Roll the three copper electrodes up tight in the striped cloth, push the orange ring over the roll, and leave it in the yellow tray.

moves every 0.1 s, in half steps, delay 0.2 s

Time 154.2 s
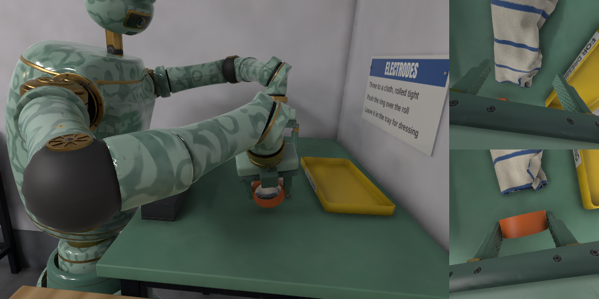C517 R525570395517584551598482497067e464530316 L529563435500598480600499497099e507509515

hold
hold
R499504495500500504500 L503502502507520492491
R500510488499498509500 L507504504514542485482
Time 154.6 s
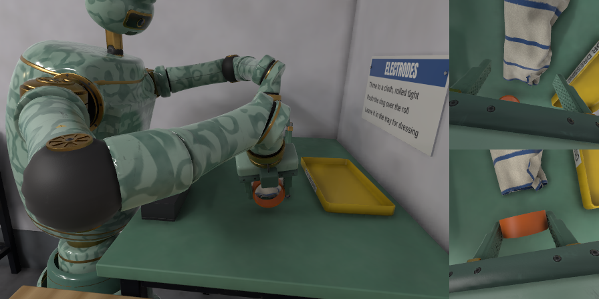C517 R525570395517584551598482497067e464530316 L527563434500598479600500497099e507509515

R501512487501498510500 L510506503517548482500
R500514488500500507500 L508506502518548481473
R499514495500500504500 L507506504518548481500
R498510499499500502510 L507506504517548482463
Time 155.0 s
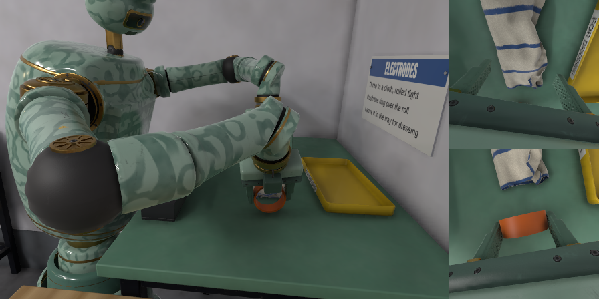C517 R525573392511585552599488497067e465531316 L529564435507599490592490463099e508510511

R498504499499500502505 L510506503517548482500
R498500499500500500509 L511506504517548482489
L511504502518546481500
R498494499 L509504501518546481491
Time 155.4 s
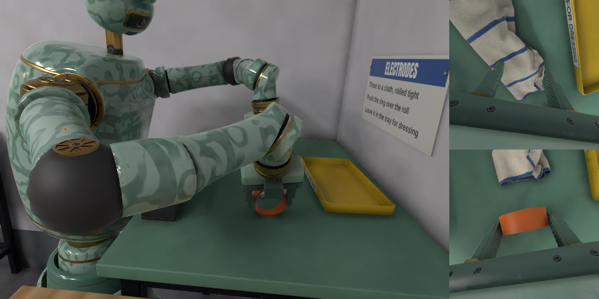C517 R525575392510585552599490497087e465531317 L532566436519598498570486430054e508512508

R499472495 L511504502517548482500
R497446489e496470495 L511504502517548482490
R495434488 L511504502516546481500
R495432488500500500474 L509504501516548481491
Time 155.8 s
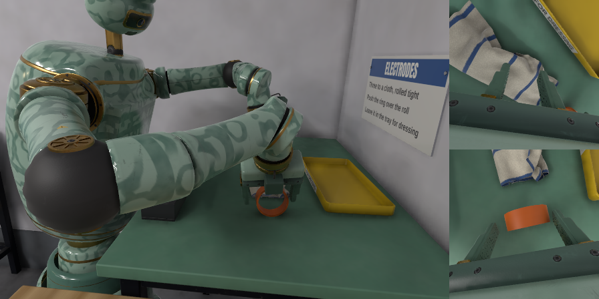C517 R525569391511585552599489497086e464528316 L534567436533595502537489408035e509514507

R498426492 L509504501517548482500
R499424497 L510504499517544482500
R499450502 L505502499509526489500
L500500500502508497500
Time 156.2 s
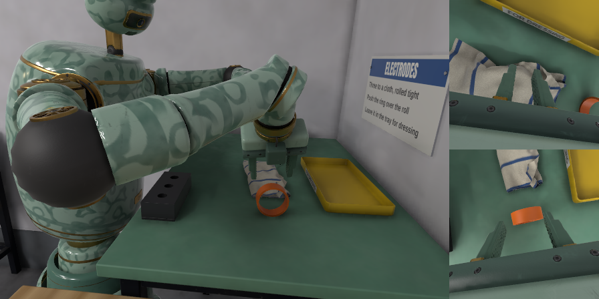C517 R524553389511585552599489497060e464522316 L537568436546589499500499400026e509518509

R499498502
hold
L501502498500500500503
L509512492
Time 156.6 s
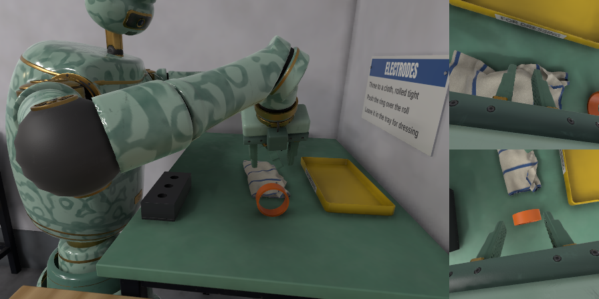C517 R524551389511585552599489497060e464521316 L537569436547588498497500400026e509519509

R498500499 L516526484500500500503
L516530484
L513530489
L507526495
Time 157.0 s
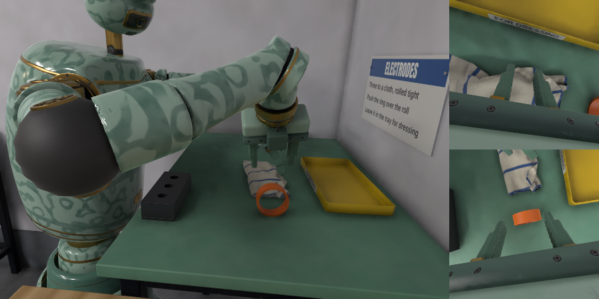C517 R524551389511585552599489497060e464521316 L540573433547588499497500400030e509523506

L504520498
L500514500
L497510501
L497508501
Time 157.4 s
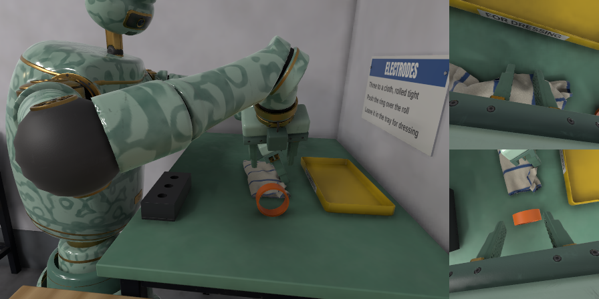C517 R524551389511585552599489497060e464521316 L541578432547588499497500400030e509527505

L500506500
L500504500
hold
hold
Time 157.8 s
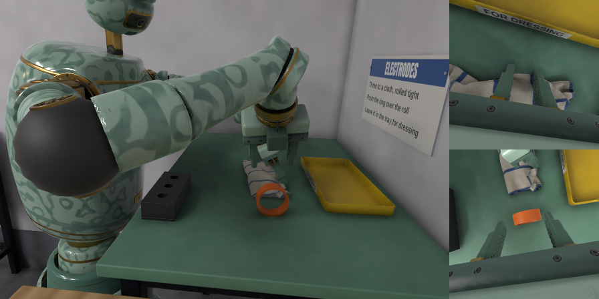C517 R524551389511585552599489497060e464521316 L541580433547588498497500400030e509528505

L500502500500500500494
hold
hold
hold
L499502502500500500494
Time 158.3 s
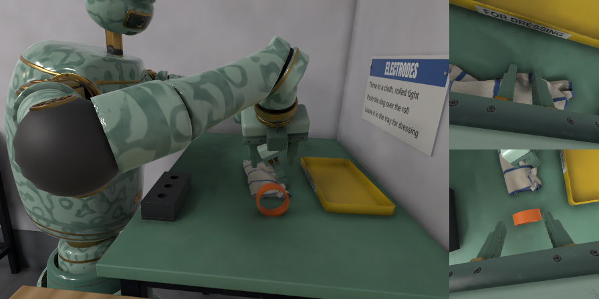C517 R524551389511585552599489497060e464521316 L541580432547588498497500400024e509528505

hold
hold
hold
L500504500502500501494
hold
